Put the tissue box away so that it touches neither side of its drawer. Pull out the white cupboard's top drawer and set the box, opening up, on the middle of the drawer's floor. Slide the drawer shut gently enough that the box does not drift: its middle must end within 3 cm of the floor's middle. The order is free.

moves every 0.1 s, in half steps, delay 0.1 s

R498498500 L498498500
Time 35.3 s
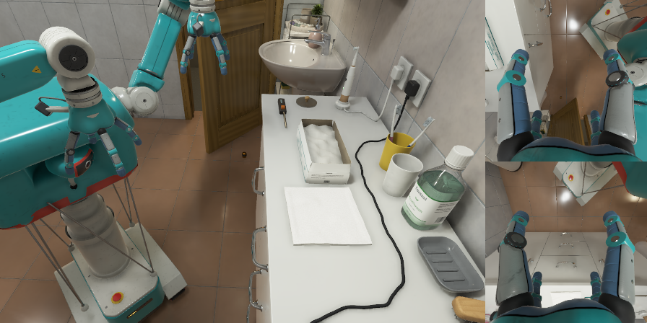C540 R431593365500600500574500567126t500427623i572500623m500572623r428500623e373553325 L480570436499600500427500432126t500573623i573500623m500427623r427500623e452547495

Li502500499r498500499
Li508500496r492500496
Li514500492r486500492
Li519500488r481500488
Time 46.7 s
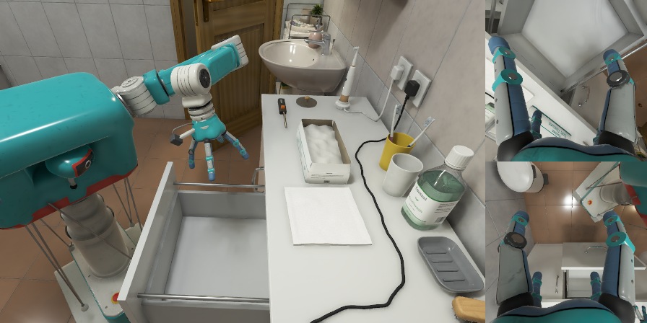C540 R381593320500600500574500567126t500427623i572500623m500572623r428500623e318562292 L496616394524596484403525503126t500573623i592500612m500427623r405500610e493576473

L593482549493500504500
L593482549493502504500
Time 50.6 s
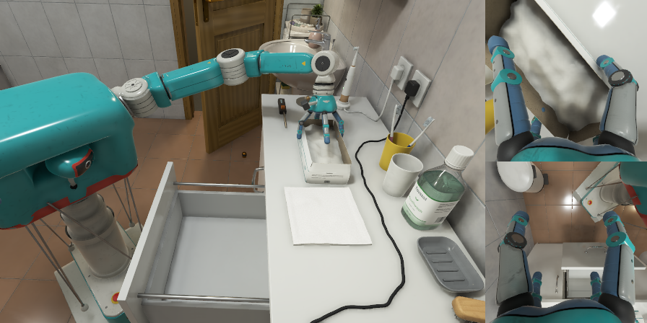C540 R381593320500600500574500567126t500427623i572500623m500572623r428500623e318562292 L566624429504595469400505504107t500561624i592500612m500441625r407500612e497586472

Lt500459495i494500504m500557486r507500505
Lt500459494i494500504r506500504
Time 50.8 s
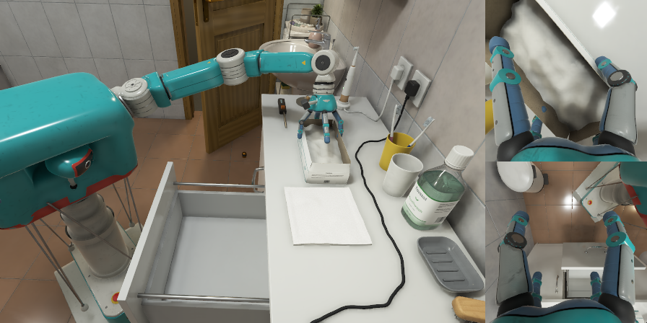C540 R381593320500600500574500567126t500427623i572500623m500572623r428500623e318562292 L565624429504595469400505504106t500560625i589500614m500441625r410500614e497586472

Li494500504r504500503
Li494500504m500557485r506500504
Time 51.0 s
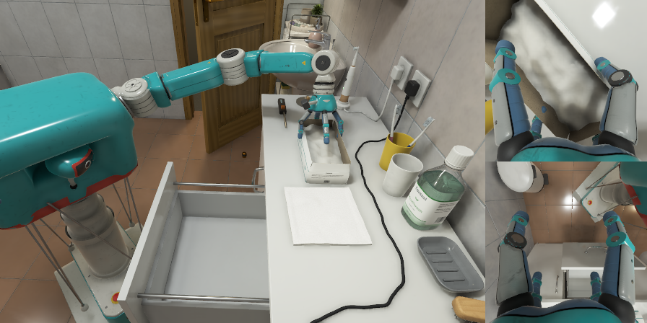C540 R381593320500600500574500567126t500427623i572500623m500572623r428500623e318562292 L565624429503595469400505504105t500559624i586500616m500441624r413500616e497586472

hold
L500498502t500461495i495500503r503500502
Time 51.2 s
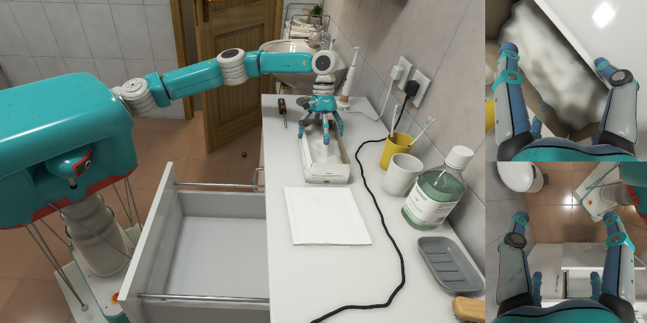C540 R381593320500600500574500567126t500427623i572500623m500572623r428500623e318562292 L565624429503595469400505504105t500559624i583500619m500441624r416500618e497586472

L498488500498500498500t500462495m500556486r502500501
L496472499494500499500t500463496m500555487
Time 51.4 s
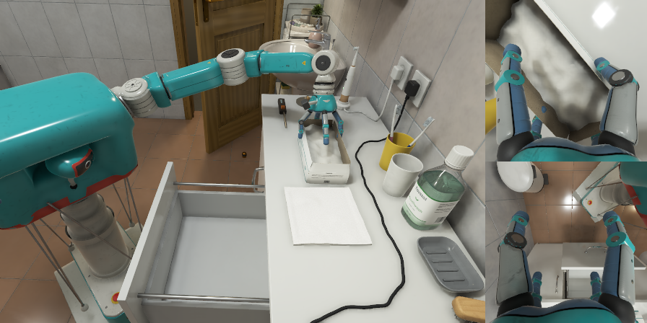C540 R381593320500600500574500567126t500427623i572500623m500572623r428500623e318562292 L565623429503595468400505504105t500559624i580500620m500441624r416500618e497586472

L494452499490502500500t500464496m500554488
L491440496485502499500m500553488r503500501
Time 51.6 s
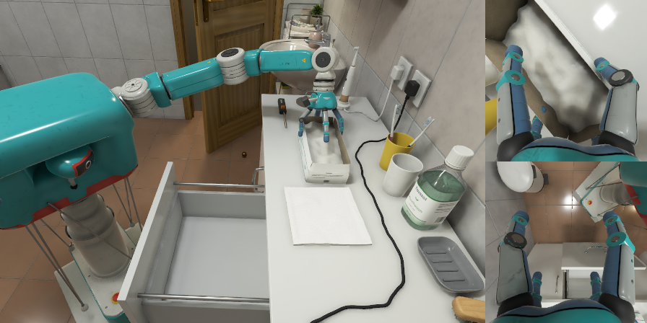C540 R381593320500600500574500567126t500427623i572500623m500572623r428500623e318562292 L565617429503593464400505504105t500559624i580500620m500441624r417500619e497585472

L475442481487500499500
L460452466492500500500t500462495m500556486r503500502
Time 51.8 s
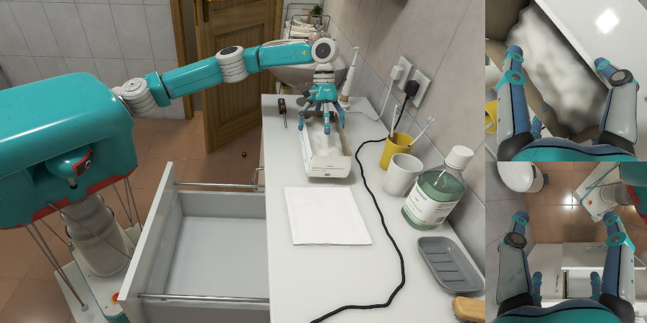C540 R381593320500600500574500567126t500427623i572500623m500572623r428500623e318562292 L562612426503592460400505504105t500559624i580500620m500441624r419500619e496583473

L439466448t500461495r505500502
L426478435e486484530
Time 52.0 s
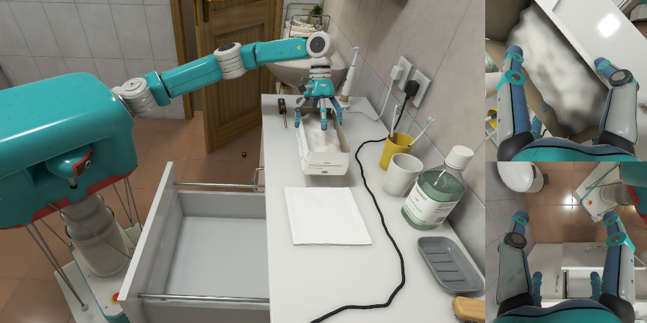C540 R381593320500600500574500567126t500427623i572500623m500572623r428500623e318562292 L557609421503591459400505504105t500559624i580500620m500441624r419500619e494582477

L421488431m500557485r503500502
L419494430r505500502
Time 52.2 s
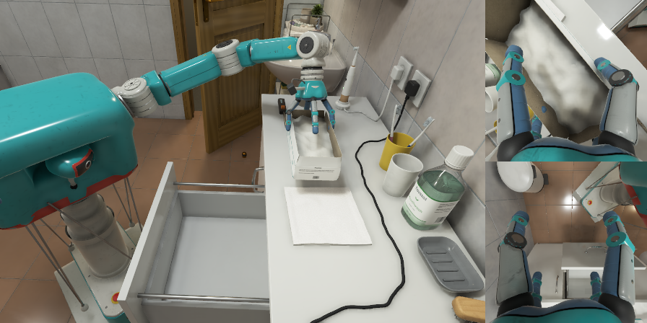C540 R381593320500600500574500567126t500427623i572500623m500572623r428500623e318562292 L548608413504591459400506504104t500559624i580500620m500441624r419500619e493580479

L419498430
L419498430r504500502
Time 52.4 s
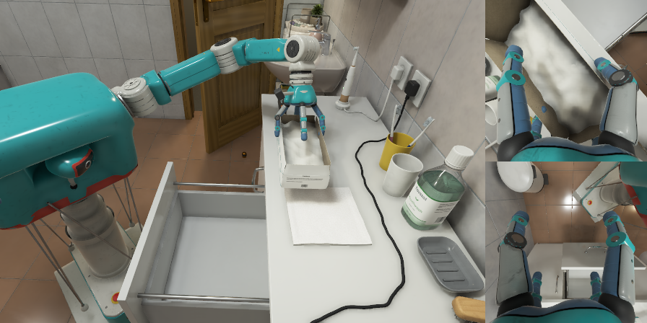C540 R381593320500600500574500567126t500427623i572500623m500572623r428500623e318562292 L540608405504591459400506504104t500559624i580500620m500441624r420500620e492580480

L419498430r505500502
L418498428
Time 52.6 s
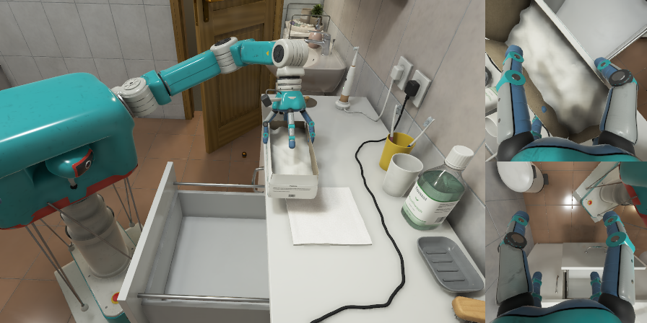C540 R381593320500600500574500567126t500427623i572500623m500572623r428500623e318562292 L531609398503591459400505504104t500559624i580500620m500441624r420500619e493580479

L420498428500498500500e506492474
L421498430e507486466
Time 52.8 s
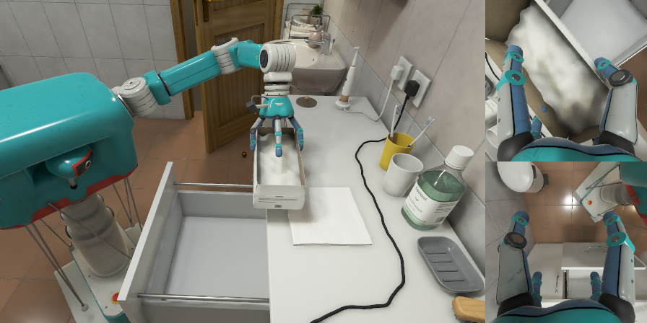C540 R381593320500600500574500567126t500427623i572500623m500572623r428500623e318562292 L522609389504591459400506503104t500559624i580500620m500441624r420500619e493579476

L429498438
L439498448
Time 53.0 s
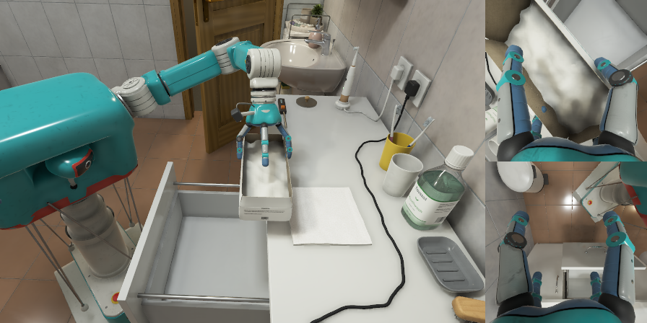C540 R381593320500600500574500567126t500427623i572500623m500572623r428500623e318562292 L514609382504591460400506503104t500559624i580500620m500441624r420500619e494578472

L456496461
L470496476
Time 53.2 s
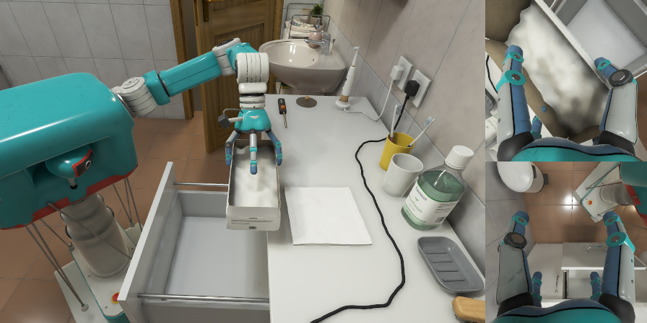C540 R381593320500600500574500567126t500427623i572500623m500572623r428500623e318562292 L509609377504591460400506503104t500559624i580500620m500441624r420500619e495577469

L483496489
hold
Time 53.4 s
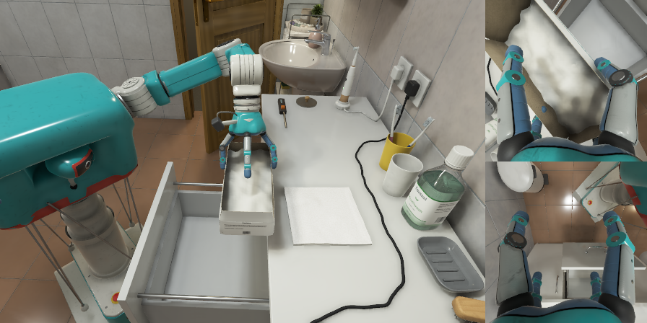C540 R381593320500600500574500567126t500427623i572500623m500572623r428500623e318562292 L507609376504591459400506503104t500559624i580500620m500441624r420500619e495577468

L500496502498500500500
hold
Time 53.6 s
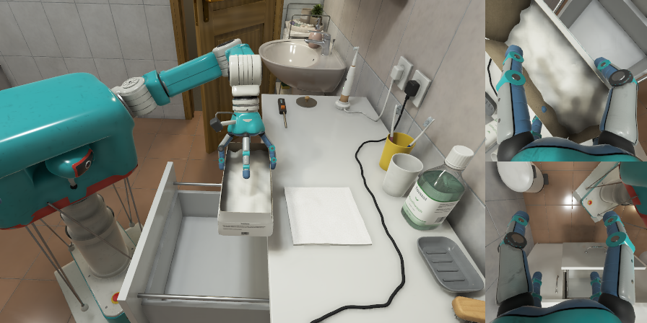C540 R381593320500600500574500567126t500427623i572500623m500572623r428500623e318562292 L507609376504591459400505503104t500559624i580500620m500441624r420500619e495577468

L497496503
L486498501
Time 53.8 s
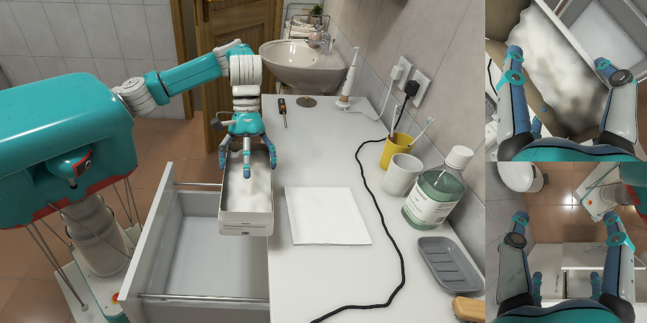C540 R381593320500600500574500567126t500427623i572500623m500572623r428500623e318562292 L507609376504591459400505503104t500559624i580500620m500441624r420500619e495577468

L471504500
L452516498
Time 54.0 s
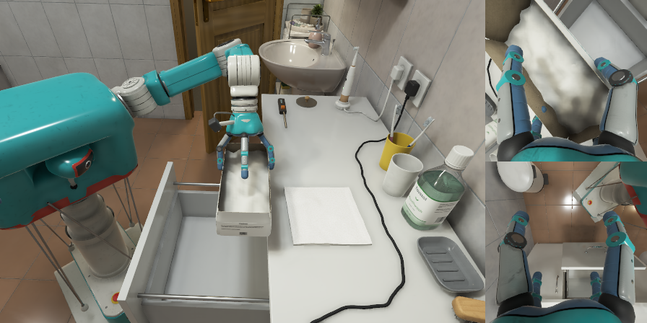C540 R381593320500600500574500567126t500427623i572500623m500572623r428500623e318562292 L505610376504591459400505503104t500559624i580500620m500441624r420500619e495577468

L440532497
L446560498
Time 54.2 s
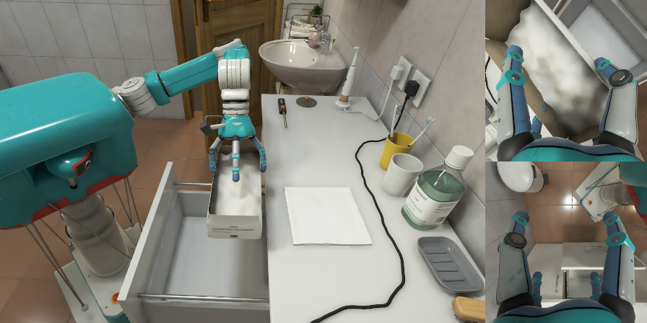C540 R381593320500600500574500567126t500427623i572500623m500572623r428500623e318562292 L498614375504591459400506503104t500559624i580500620m500441624r420500619e495578469

L461586498
L482600500
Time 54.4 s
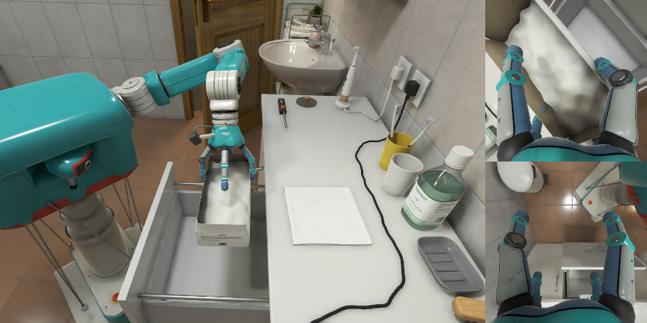C540 R381593320500600500574500567126t500427623i572500623m500572623r428500623e318562292 L494623375504591459400506503104t500559624i580500620m500441624r420500619e496580469

L496600501e508528498
L502602502e507526496
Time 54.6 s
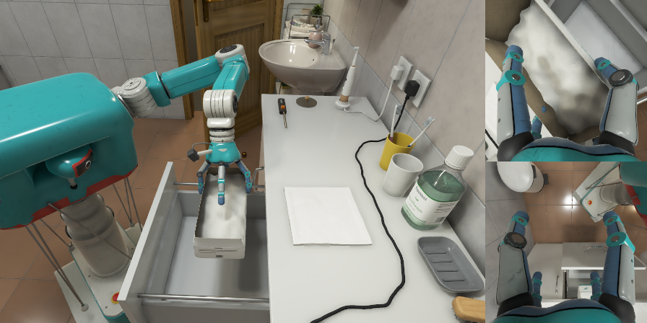C540 R381593320500600500574500567126t500427623i572500623m500572623r428500623e318562292 L493635375504591459400505503104t500559624i580500620m500441624r420500619e497583469

L504604501
L506604501
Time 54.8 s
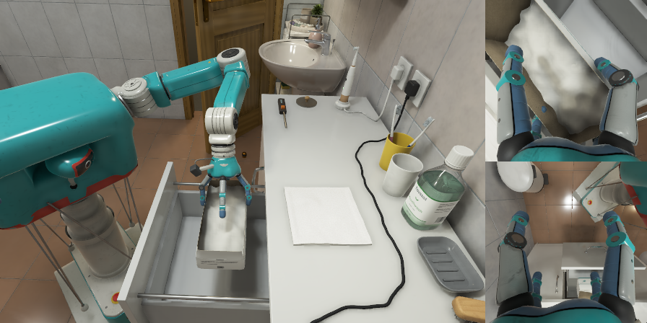C540 R381593320500600500574500567126t500427623i572500623m500572623r428500623e318562292 L494647375504591459400505503104t500559624i580500620m500441624r420500619e498587468

L506604501
L506598501
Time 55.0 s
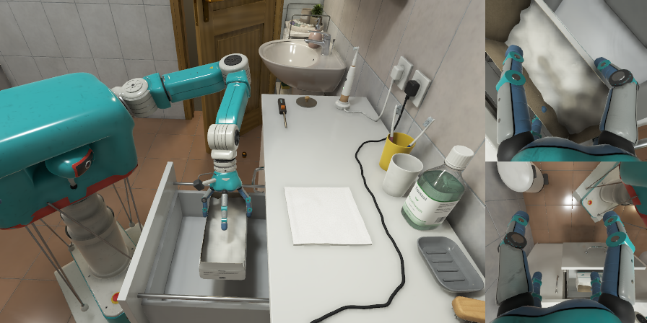C540 R381593320500600500574500567126t500427623i572500623m500572623r428500623e318562292 L495658375504591459400505503104t500559624i580500620m500441624r420500619e499592467

L504594501
L504578501
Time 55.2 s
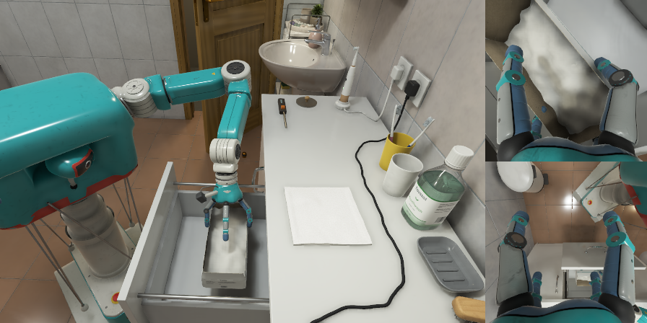C540 R381593320500600500574500567126t500427623i572500623m500572623r428500623e318562292 L495669375504591459400505503104t500559624i580500620m500441624r420500619e500597465

L502558500e504524483
L502542500r504500502
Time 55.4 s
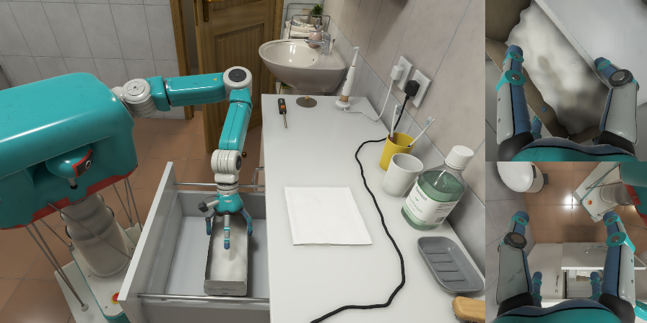C540 R381593320500600500574500567126t500427623i572500623m500572623r428500623e318562292 L496677375504591459400505503104t500559624i580500620m500441624r420500619e501600463

L500532500
L498528502
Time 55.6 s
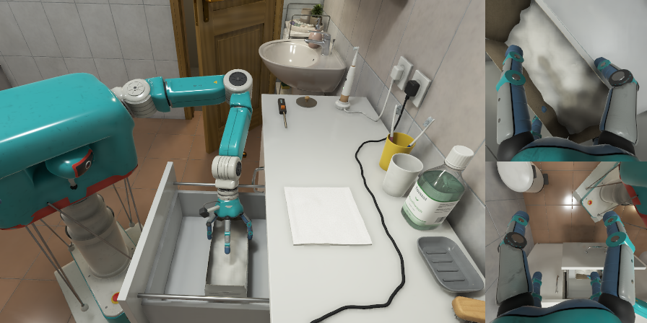C540 R381593320500600500574500567126t500427623i572500623m500572623r428500623e318562292 L496681375504591459400506503104t500559624i580500620m500441624r420500619e501601462

L498524502t500470498m500545493r503500502
L500512502500500500500t500490501m500516501r501500501
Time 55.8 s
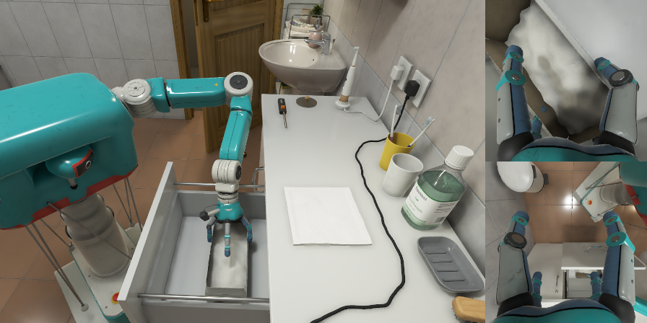C540 R381593320500600500574500567126t500427623i572500623m500572623r428500623e318562292 L496684375504591459400505503105t500560624i580500620m500441624r419500619e501603462

Lt500501500m500499500r501500500
Lt500502500m500498500r501500500
